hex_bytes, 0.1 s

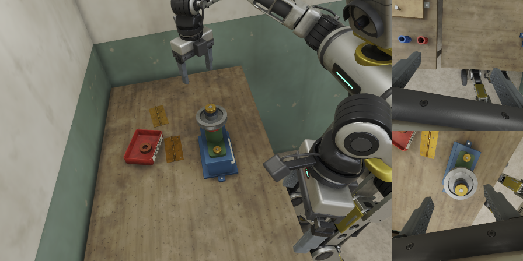R -67 521 747, 0 100 0, 78 0 62, 80. L 102 481 258, -28 96 1, 5 0 100, 110. Base. Camera 1648, -10 71 70, 99 14 0

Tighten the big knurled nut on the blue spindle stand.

done
